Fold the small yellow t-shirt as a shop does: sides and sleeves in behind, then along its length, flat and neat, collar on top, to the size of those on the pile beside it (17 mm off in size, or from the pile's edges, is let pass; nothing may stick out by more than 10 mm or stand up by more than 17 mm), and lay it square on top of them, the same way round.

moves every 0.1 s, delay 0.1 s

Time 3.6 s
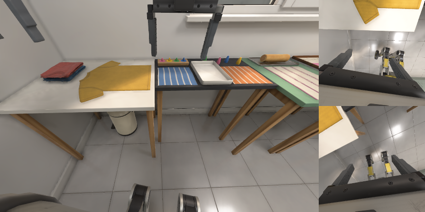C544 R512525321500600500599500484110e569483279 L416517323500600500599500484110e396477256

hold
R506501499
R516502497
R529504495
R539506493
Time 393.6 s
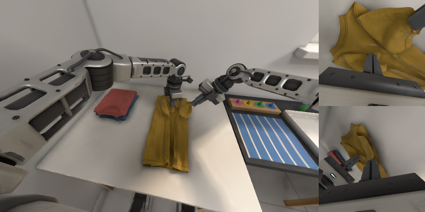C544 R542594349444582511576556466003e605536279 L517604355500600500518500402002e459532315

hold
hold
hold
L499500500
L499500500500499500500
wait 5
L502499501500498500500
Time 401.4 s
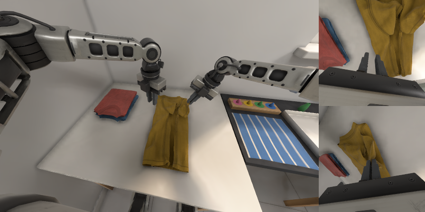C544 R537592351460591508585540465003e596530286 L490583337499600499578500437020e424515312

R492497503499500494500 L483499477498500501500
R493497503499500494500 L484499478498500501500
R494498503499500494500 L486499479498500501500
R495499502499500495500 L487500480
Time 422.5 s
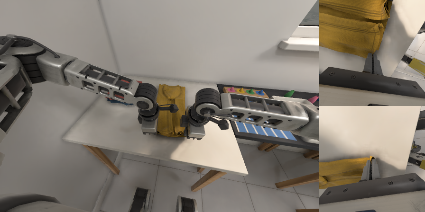C544 R529603312494599515492515401003e601548281 L494603315508599510492511401002e422525312

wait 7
R500500497499501500500 L500500497501500500500
R499500494498501500500 L500500494502501500500
R499500491 L499500492
R499500490499500500500 L498500491
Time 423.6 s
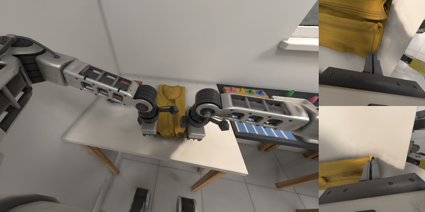C544 R529603310494599514491513401003e601548281 L494603313508599512491513401002e422525312

R499500489 L498500490
R499500489 L499500489499500500500
R499500488499500500500 L499500487e503498500
R499500487 L498499487e502497500
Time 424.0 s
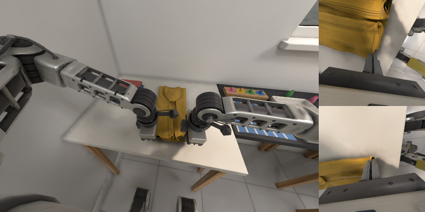C544 R528603305494599513491512401003e601549280 L494603308508599511491512401002e422524312

R498500486 L498499487
R498500486 L498500487499500500500
R499500486499501500500 L499501486
R499499487 L499500486499501500500
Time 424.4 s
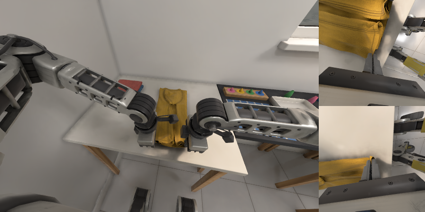C544 R528603299494599512491512401003e602550279 L493603303508599511491511401002e423525313

R498500487 L499500486
R498500487499500500500 L498500487
R499500487 L498500488
R499500488 L499500488499500501500
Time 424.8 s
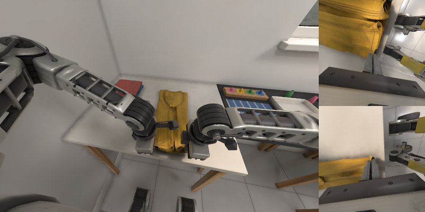C544 R527603294494599511490511401003e602550279 L492603297508599510490511401002e423525313

R499500489 L499500489
R499500490 L499499490
R499500491 L499500492
R499500493 L499500493
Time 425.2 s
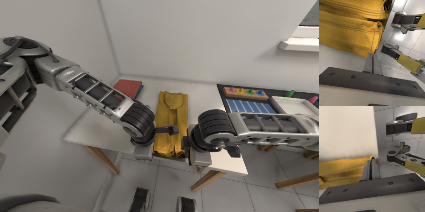C544 R527603289494599511490511401003e602551279 L492603293507599510490510401002e425526313

R499500496499500500500
hold
L500500500
hold
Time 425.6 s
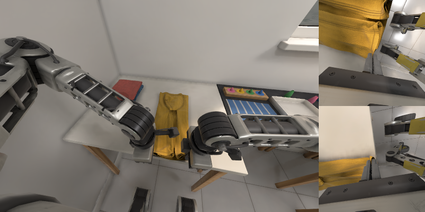C544 R526603288494599510490510401003e602551279 L492603292507599509490510401002e425526313

hold
R500495502 L500495502
R501489504 L501490504
R501486505500501500500 L501486506499501500500
R501485506 L501485507e495487497
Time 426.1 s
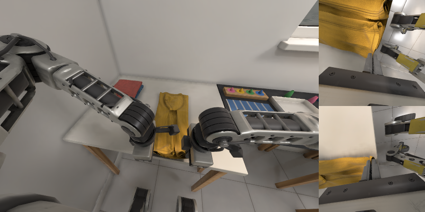C544 R527599290494599510490510401003e602549279 L492600293507599509489510401002e424523313

R500484508 L501484508e495486497
R501483508499500500500 L501482509499500500500
R501481510 L501481511
R501481511499501500500 L501482512499501500500
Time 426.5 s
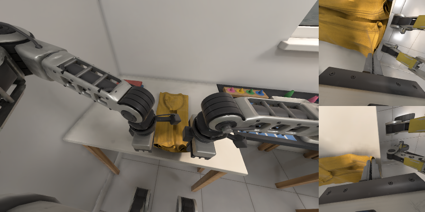C544 R527592293494599510489509401003e602545281 L492592297508599508489509401002e421518311

R501480512499501500500 L502481513499501500500
R502480513498501500500 L502480513
R502481514 L502480515498500500500
R502481515498501500500 L502481516498501500500
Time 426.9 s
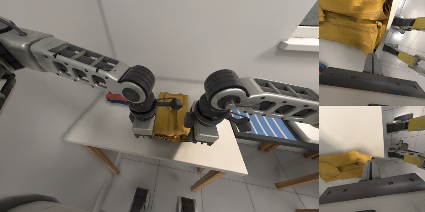C544 R527583299494599508488507401003e601540282 L493584303508600506488507401002e419514310

R502482516 L502482517498501500500
R502483517498501501500 L502483518498501501500
R502486517 L502486518
R502488518498500500500 L502488518499500500500
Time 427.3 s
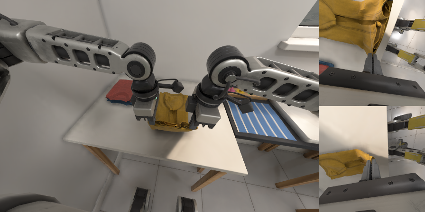C544 R528576306493600505487504401003e600537284 L494576311507600503487504401002e419513309

R502490518498500500500 L502490518498500500500e503497500
R502491518 L503491519e503495500
R503493517499501500500 L503493518499501500500
R503494516499501500500 L502494516499501500500
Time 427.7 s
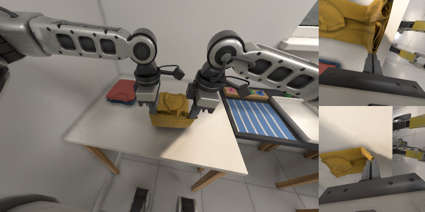C544 R529572314493600503486502401003e598535285 L495572318507600501486502401002e420511309

R502495514 L502496515
R502496512499500500500 L502497512499500501500
R501498507 L502498507
hold
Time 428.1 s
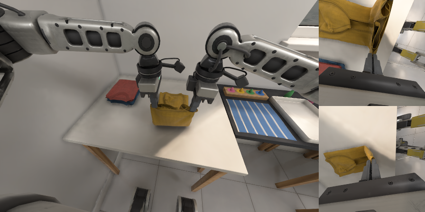C544 R530571319493600501486500401003e596533286 L496571323506600499486500401002e422511310

R500500500
hold
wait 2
B508500500
B523500500
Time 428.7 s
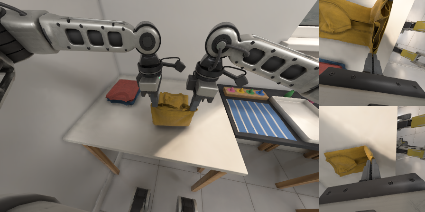C544 R530570319493600501486500401003e596533287 L496571323506600499486500401002e422511311

L500501502499500500500 B539500500
B549500500
B551500501
B546500501
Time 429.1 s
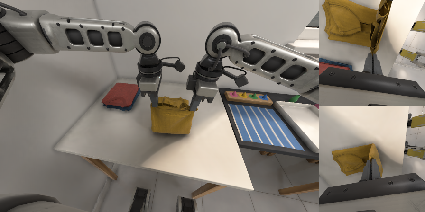C544 R530571319493600501486500401003e597533289 L496571323506600499486500401002e422511312

B534500500
B518500500
hold
hold
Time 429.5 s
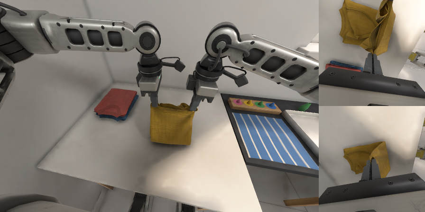C544 R530571318493600501486500401003e596533286 L496571323506600499486499401002e422511309

hold
hold
hold
hold
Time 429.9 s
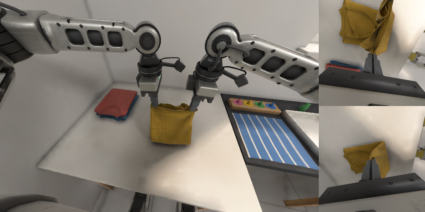C544 R530571319493600501486500401003e596533286 L496571323506600499486500401002e422511310

hold
R501501504 L501501504
R501503507499501500500 L501503508
R501504510 L501504510499501500500
R501504511499501500500 L502505511
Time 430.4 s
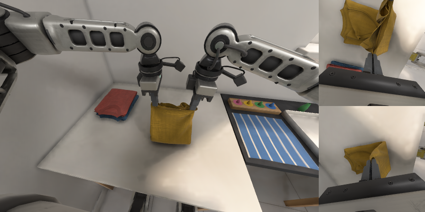C544 R530572321493600500485499401003e596534287 L496572326506600498485499401002e423512310

R502505512499501500500 L503505512499500500500
R503506512 L502506513498500500500
R502507513499500501500 L502507513
R502507513498500501500 L502508513499501500500
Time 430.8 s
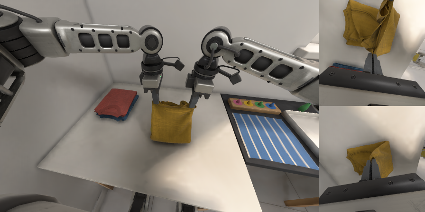C544 R531574326493600499485498401003e594535288 L497574332507600496485497401002e425515312

R502508513 L502509514499501500500
R502509513498501500500 L502509514498500500500
R502511514 L502510514498500500500
R502512514498500500500 L502511513
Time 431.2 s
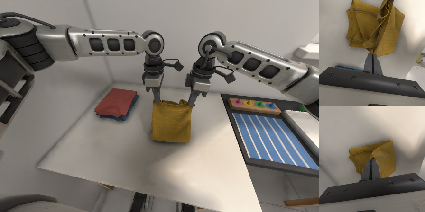C544 R532578332492600496484495401003e591536289 L498578338506600494485495401002e428518313

R502512513 L502512513499500501500
R502513512499500500500 L502513513498500501500
R501514512498501501500 L502514512498501500500
R501514511 L501515511498500500500e508506502
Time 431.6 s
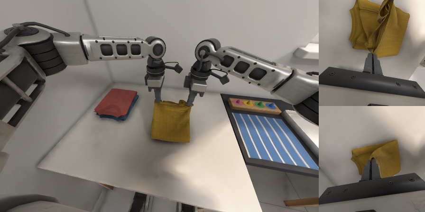C544 R533584338492599493484492402003e588538291 L499584343506599491484492402002e432522315

R501514510498500500500 L501514511498500500500
R501514509 L502514509
R501514508499500500500 L501515508499500500500
R501514507499500500500 L501514508499500501500
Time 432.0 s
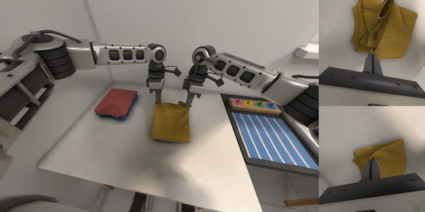C544 R533590342491599491484490402003e585541292 L499590347506599489484490402002e436525316

R501514507498501500500 L500513507498500501500
R501514506 L500513506
R501512504499500501500 L501513504499500500500
R501511504499500501500 L501511504499501500500
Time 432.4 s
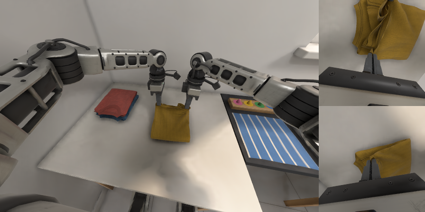C544 R534595344491599489483488402003e582543293 L500596350505599487484488402002e439529316

R501510503 L501510504
R500509503499500500500 L500509503499500500500
L500505501
hold
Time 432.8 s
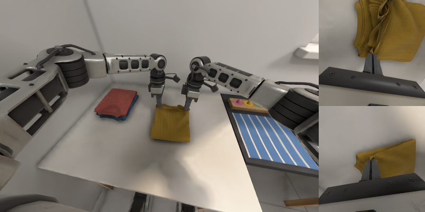C544 R534599345491599488483486402003e580544293 L500599351505599485483486402002e441531316

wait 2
R500500500
hold
R500501501499500500500 L500500501499500500500
R501501502498500500500 L500501503498500500500
R501502503498500500500 L501503504498500500500
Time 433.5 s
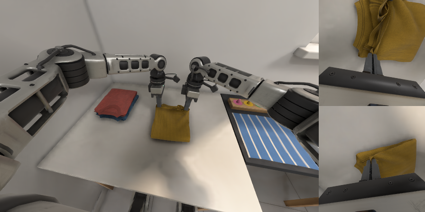C544 R534599346491599487484486402003e579544293 L500599351505599485484486402002e441532316

R501503504498500500500 L501503504498500501500
R501504505497500501500 L501503504497500501500
R501504505 L501504505
R501505504498500500500 L501505504498500500500
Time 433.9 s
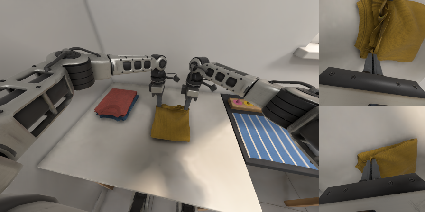C544 R534600347490598483484482403003e576544294 L500601353504598481484482403002e445534317

R500505504498500500500 L501505503498500501500
R500506503498500500500 L501506503498500501500
R501506503 L501506503
R501505502499500500500 L500505502499500500500
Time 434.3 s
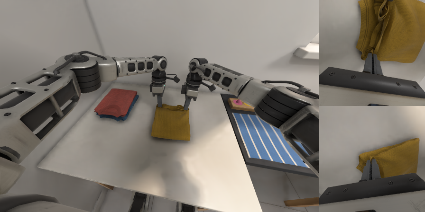C544 R534603349490598481484479404003e572545295 L501603355503598479484479403002e449536316

R500504502 L500505501
R500504501 L500504501499500500500
hold
hold
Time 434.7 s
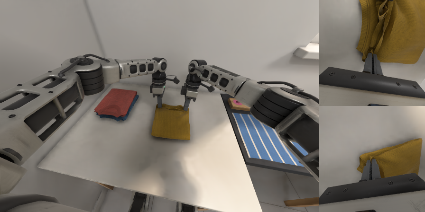C544 R534604349490597480484479404003e571546295 L501605355503597477484478404002e450537316

hold
hold
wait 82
R500500500499500500511 L500500501500500500512
R500500501
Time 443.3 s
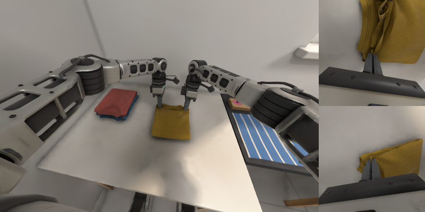C544 R535604350490597480484479404004e571545295 L501605355503597477484478404002e450537316

R500500502 L500500502
R501500503 L501500502
R501500504 L501500503
R500500504 L501500504
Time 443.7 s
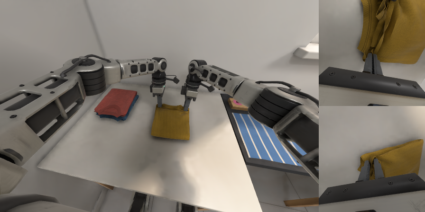C544 R535605350490597479484478404014e569545296 L501605356503597477484478404008e452537316

R500499505501500500500 L501500505
R501499506 L501500506501500500500
R502499507503500500500 L502499507503500500500
R502499508504500499500 L502499508504500499500
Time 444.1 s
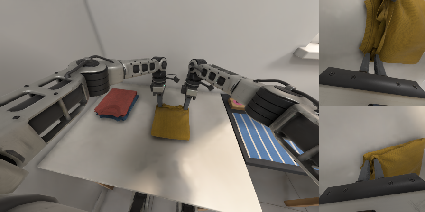C544 R535604353489597480484479404014e567544296 L501605358503598478484479404014e454537316

R502498509504500499500 L502498509504500499500
R501497509504500499500 L501497509504500499500
R501496507504500499500 L501495508504500499500
R502494505504500500500 L501494506504500499500
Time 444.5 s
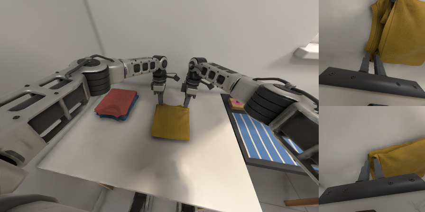C544 R536603356491599487484485402014e567543297 L502604362505599484483485403014e454537316

R501493504 L501493503e498493501
R500492502 L500493501e499491500
R499492500 L500492500e499492500
R500492499 L500491499e497494500
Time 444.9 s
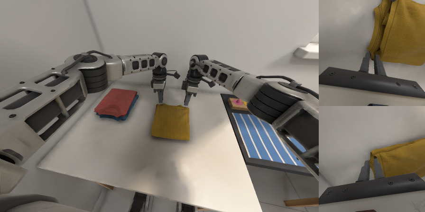C544 R536600358491599489484488402014e568542297 L502601363505599487483488402014e453534316

R500492498 L500492499e497498500
R500493498 L500493499e497498500
R500496499 L499496499e499497501
hold
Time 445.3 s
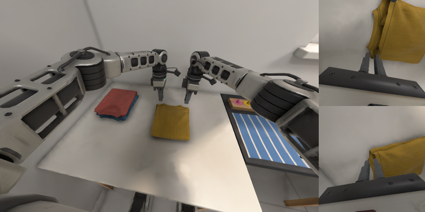C544 R536597357491599489484488402014e570541297 L502597363505599487483488402014e452532316

hold
hold
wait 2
R499500500
hold
